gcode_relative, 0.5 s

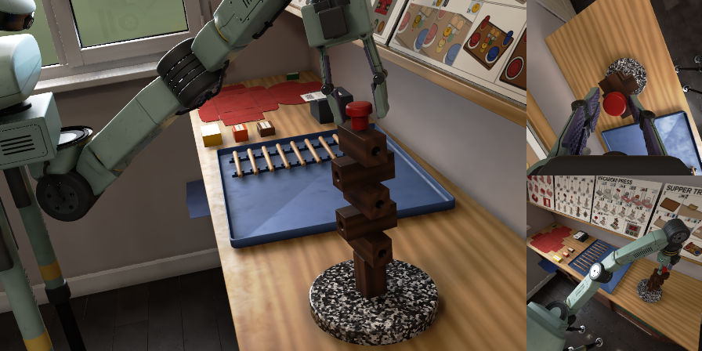R 676 -422 326, 9 -19 -98, -85 50 -17, 47. Base. Camera 384 -1121 564, 19 90 -39, 96 -26 -13

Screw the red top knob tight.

G91 G1 X-0.2 Y0.1 Z-0.3 A-0.6 B8.3 C40.3 S28.1
